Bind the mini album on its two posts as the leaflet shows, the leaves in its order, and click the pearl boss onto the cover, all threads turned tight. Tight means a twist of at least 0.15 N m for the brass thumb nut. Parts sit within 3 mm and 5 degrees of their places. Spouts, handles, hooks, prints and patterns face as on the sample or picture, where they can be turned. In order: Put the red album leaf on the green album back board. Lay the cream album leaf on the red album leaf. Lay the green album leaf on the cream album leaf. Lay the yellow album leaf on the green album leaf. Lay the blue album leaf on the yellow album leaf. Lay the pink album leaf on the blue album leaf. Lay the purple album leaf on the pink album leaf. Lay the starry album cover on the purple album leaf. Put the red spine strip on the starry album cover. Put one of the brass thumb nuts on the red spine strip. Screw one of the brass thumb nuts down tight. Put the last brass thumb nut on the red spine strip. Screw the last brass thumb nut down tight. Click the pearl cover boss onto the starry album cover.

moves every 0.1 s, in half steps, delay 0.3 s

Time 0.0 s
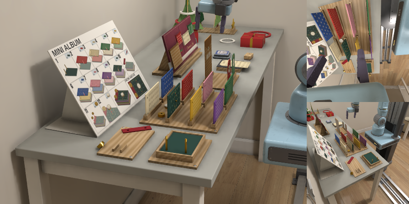C522 R552608663495599512594509468072e623524626

hold
R500506500
R500520500e500518500
R500536500e500536500
R500546500e500544500
R500548500e498542501
R500546500e498542501
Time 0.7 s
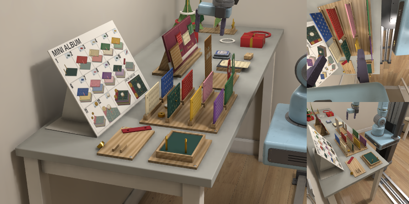C522 R552612663495599511594509468072e623528626

R500536500e502542499
R500518500e505532497
hold
R500500500
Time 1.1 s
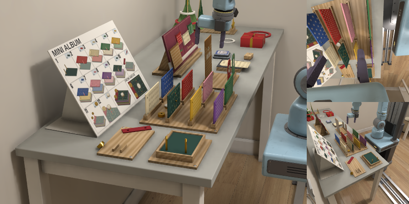C522 R552622663495599511594509468072e623538626

hold
hold
R500500500500502500462
R495502503500514500500
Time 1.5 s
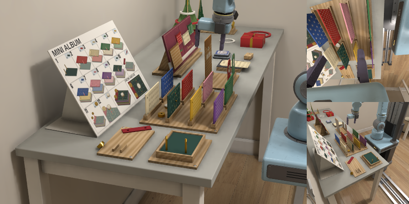C522 R552622663494599512594509469072e623539626

R490504507500530500500
R482508512500552500500
R476510515500570500500
R473512517501582497500
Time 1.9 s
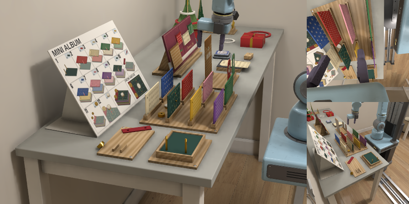C522 R551623664496599512588509453044e622539626

R470512517501590497500
R469512518502592499500
R470510517500590500500
R470510517499590498500
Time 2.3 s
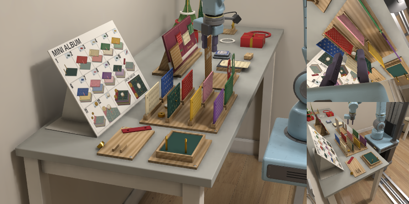C522 R546625667504599512550508414034e611540632

R469512518500592496500
R468514516498592494500
R468512513496592493500
R469510515493592493500
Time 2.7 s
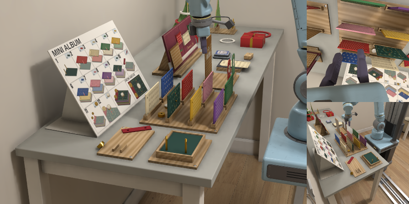C522 R539627671512599506484508402034e600543638

R468512513487590491500
R469512511481588493500
R467514512477586494500
R467520512471584495500
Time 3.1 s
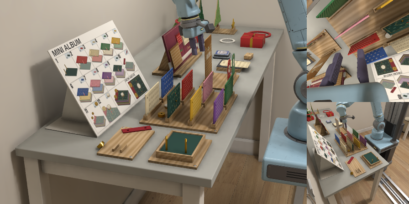C522 R532630674517598489424506435034e589547644

R466528510466582498500
R468532509464574504500
R469534508464566507500
R477528505473548506500
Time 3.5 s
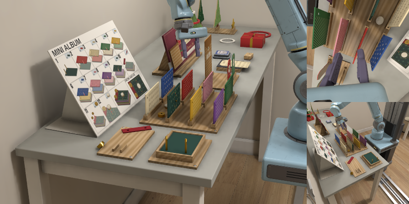C522 R524635676500591458400501501034e582552652

R486518504483530506500
R494510502491516504500
hold
hold
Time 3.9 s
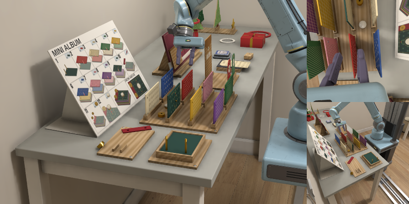C522 R519641678482582446405500532034e579555659

hold
R506512494
R513524487
R519538481503500501500
R520546480
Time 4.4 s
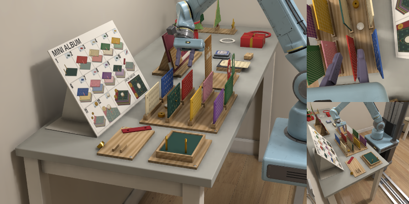C522 R520642677480581445406500534034e579555659

R516542485
R512530492
R508516497
hold
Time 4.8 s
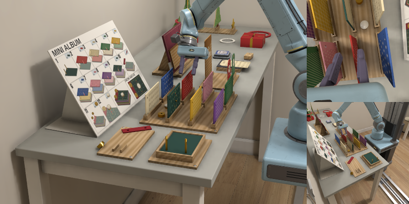C522 R523651673480582446406499534034e578556659

R500500500
hold
R500500500502498499466
hold
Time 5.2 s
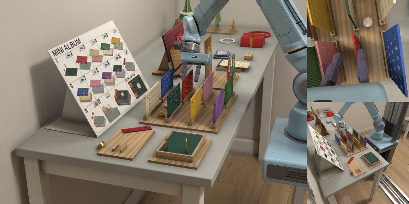C522 R524653673480582446406500534034e578556659

R500500500500500500500
hold
hold
hold
R500496500
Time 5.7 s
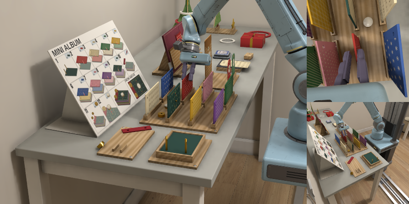C522 R524653673481582446406500533003e578556659

R500484500
R499466498
R499444498499500498500
R500428496498500497500
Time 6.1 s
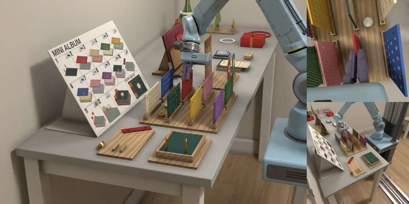C522 R525651673481582446406500533002e579555659

R501412490497500492500
R498406478494500487500
R489430445491498479500
R482468414489498472500
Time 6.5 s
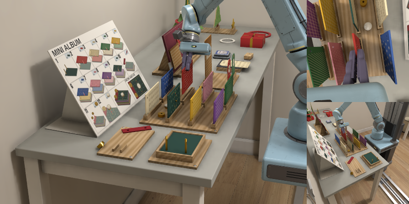C522 R524639672482582445406502534002e584551654

R478496395487500468500
R478506393486500466500
R478508393487498468500
R478508393488498467500
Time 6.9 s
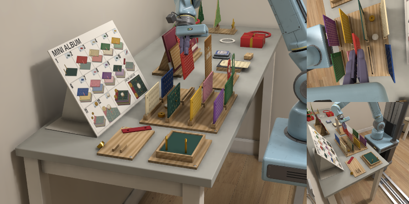C522 R522626658497580440408521533002e583550648

R478508393488498467500
R478508395487500468500
R478508393486500466500
R479510397486500466500
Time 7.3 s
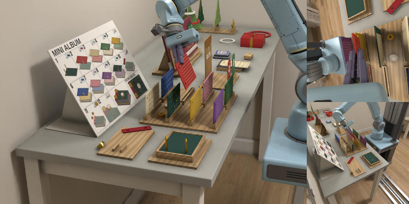C522 R516628632519571432417549528002e574554642

R480514403486500466500
R485518410486498466500
R487526418487498465500
R490530426487500465500
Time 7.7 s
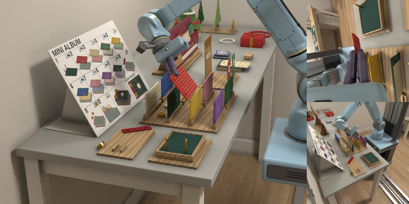C522 R511631609535556425433571522002e562560637

R494532432486500466500
R494534435486500466500
R493536438487500465500
R493538441487500465500
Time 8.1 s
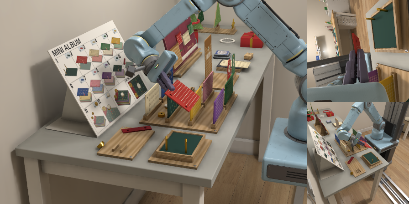C522 R509637592548537421454588513002e550571632

R495542451486500466500
R493542464488500470500
R497536481491500479500
R499524491494500487500
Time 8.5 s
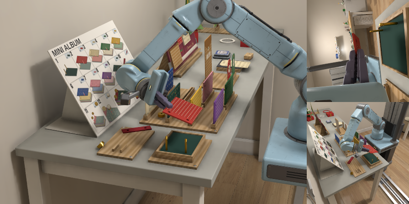C522 R507644580555517418476597504002e539584628

R499514498
hold
R500500500500500500500
hold
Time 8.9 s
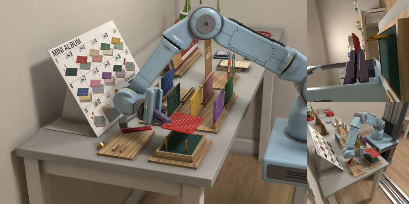C522 R507651576557504418490599498002e534592628

hold
R497508499
R494518502
R494522502
R497520499500502500500
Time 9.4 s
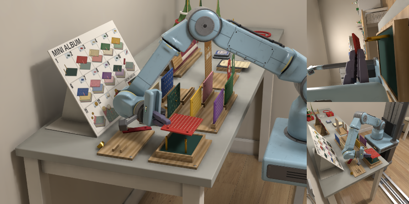C522 R506652576557504418490599498002e534593628

R500518500
R503516501
R501510502
hold
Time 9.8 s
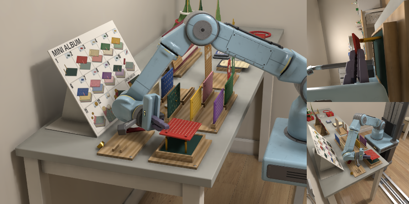C522 R506656576556504417490600498002e532596628

R500500500
hold
R500502500
R500510500501500502500
R500520500504500502500
R500520500507500503500
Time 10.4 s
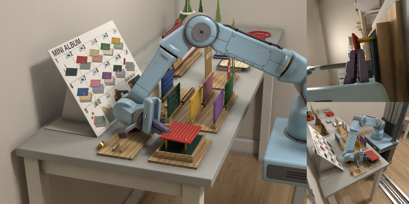C522 R506658576556504417490599498002e532597628

R500516500507500503500
R500508500504500502500
hold
hold
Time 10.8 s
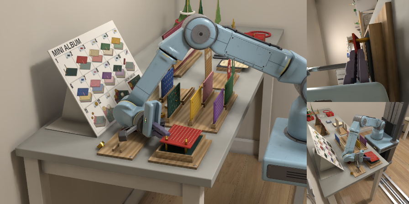C522 R506662576556508417488599502002e531598626

R500500500500500500528
hold
hold
hold
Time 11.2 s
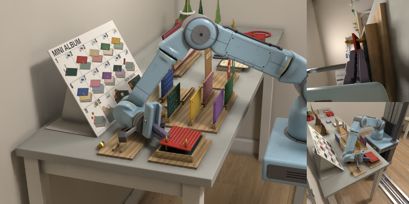C522 R506662576556509418488599503003e531598626

hold
hold
R498500501501500502500
R489498509502500506500
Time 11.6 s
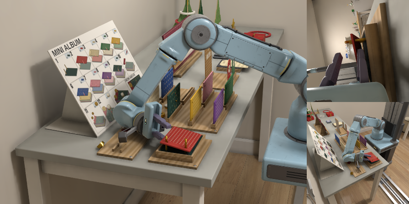C522 R506663576556509418488599503034e531598626

R481492519504500509500
R482468524505500516500
R486438523508500523500
R491418530510500530500
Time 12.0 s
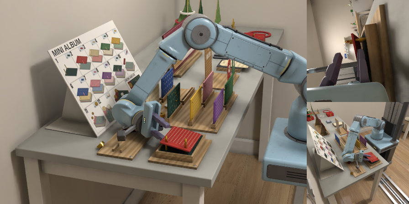C522 R504662578555513418484599504034e532597627

R493416540511500531500
R488428563512502533500
R484442582514502536500
R481454593514502536500
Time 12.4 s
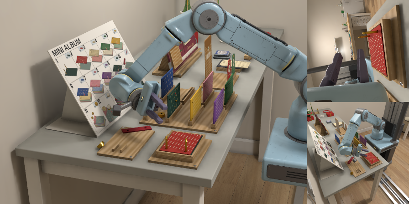C522 R501644587550532419461591512034e540582629

R481460593513500535500
R482470586513500535500
R479478575513500535500
R480488565514500536500
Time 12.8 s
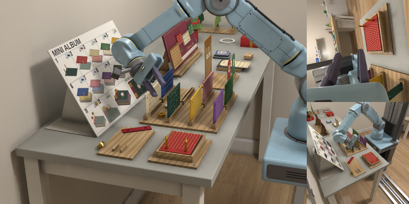C522 R497634607538552423438576521034e549572636

R481500560514500536500
R483504551513502535500
R482506550513502535500
R481506552514500536500
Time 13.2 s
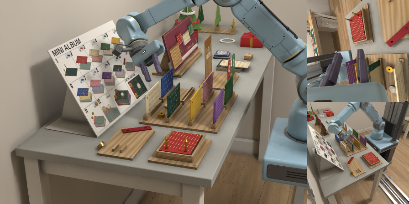C522 R493632620523566429422556527034e555567640

R480506551514500536500
R482506550512502537500
R484512553511502536500
R493530555511502531500
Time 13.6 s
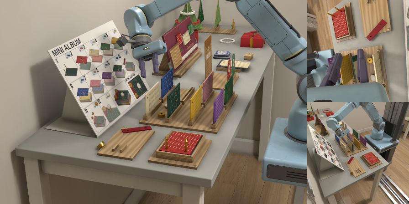C522 R489633633500577437409527532034e560563642

R501548554510500527500
R506546539507500519500
R505534523505500511500
R504518509
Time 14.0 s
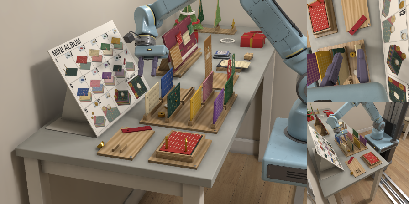C522 R488641644482580443406504534034e563561646

R502506503
hold
hold
R506508494
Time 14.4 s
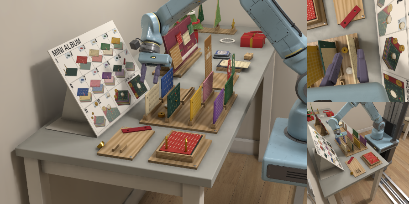C522 R489644646480580444406500534034e563561647

R510516486
R514526481500502500500
R515534483
R514530489
R510524493
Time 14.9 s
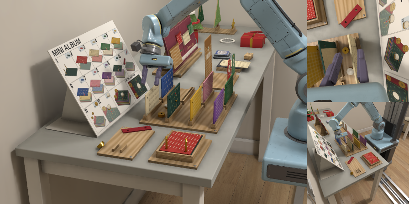C522 R490647644480580444406500534034e563561646

hold
R501504502
hold
hold
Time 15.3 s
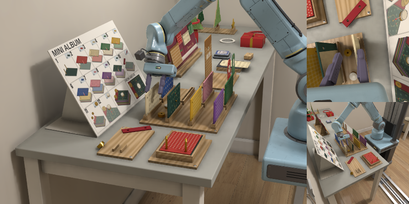C522 R493653642479580444406500535034e563562646

R500500500500500500466
hold
hold
hold
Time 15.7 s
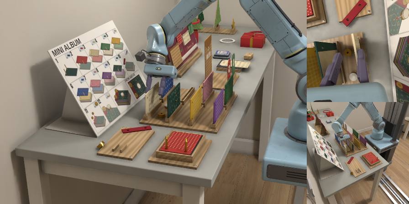C522 R493653642479580444406500535031e563562647

hold
hold
hold
hold
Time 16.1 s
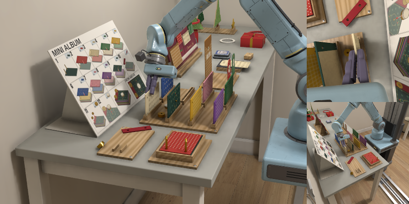C522 R493653642479580444406500535003e563562647

R500498500
R500484500
R502466499
R501448497499500498500
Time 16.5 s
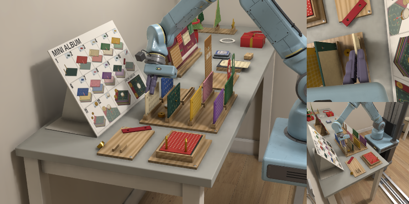C522 R493653642479580444406500535002e563562646

R501430497498500497500
R501414494497500492500
R501406487495500489500
R506430472491498479500
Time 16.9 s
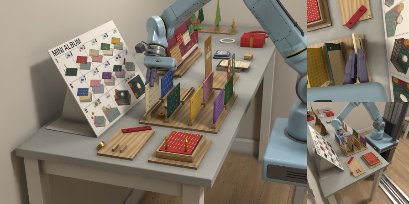C522 R493642642480580444406501535002e567558645

R510464456488498470500
R510490446487498465500
R512502445486498466500
R512508445486500466500
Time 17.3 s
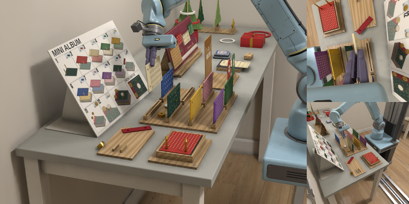C522 R494627636493579439408518534002e569556642

R513510446487500465500
R513508446487498465500
R513506446486498466500
R513508446486498466500
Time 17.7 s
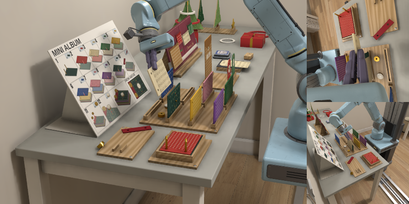C522 R497628624513571431416544530002e563560640

R511510443486500466500
R510516439486500466500
R514520436486498466500
R514524434486498466500
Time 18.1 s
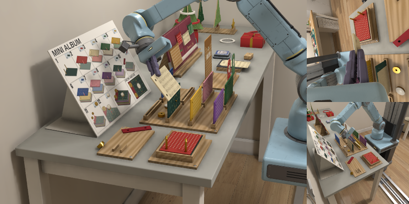C522 R500630610532556423432570523002e557565638

R513528432487500465500
R513530432487500465500
R514532429486498466500
R513534428486498466500
